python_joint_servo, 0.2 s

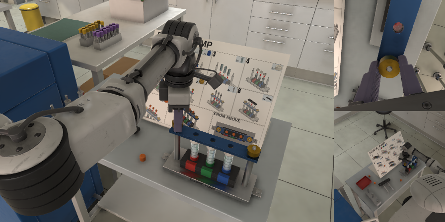R joints 91 93 -86 97 94 -94 -113, 627 -356 146, -1 0 -100, -87 -49 1, 27. Torso joints 690. Base. Camera 167 -597 579, 68 41 -61, 50 -86 -1
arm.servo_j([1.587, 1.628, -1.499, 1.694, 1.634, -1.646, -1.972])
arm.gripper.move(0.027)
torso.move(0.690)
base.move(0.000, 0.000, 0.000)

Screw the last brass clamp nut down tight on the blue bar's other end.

arm.servo_j([1.589, 1.652, -1.514, 1.697, 1.654, -1.624, -1.465])
arm.gripper.move(0.020)
torso.move(0.687)
